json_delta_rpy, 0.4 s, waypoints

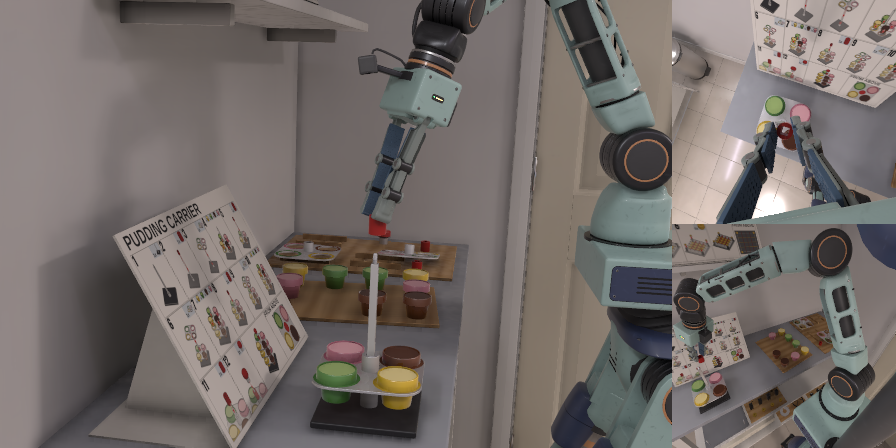R 445 379 291, 30 18 -94, 52 -85 0, 23. Base. Camera 368 1407 474, 13 -97 -20, -99 -14 3

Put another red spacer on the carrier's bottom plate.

{"arm": {"position": {"x": 0.6, "y": 21.7, "z": -29.2}, "rotation": {"roll": 0.1, "pitch": -0.2, "yaw": 0.0}, "grip": 0.09}, "base": {"forward": 0.0, "left": 0.1, "turn_left": 0.0}}
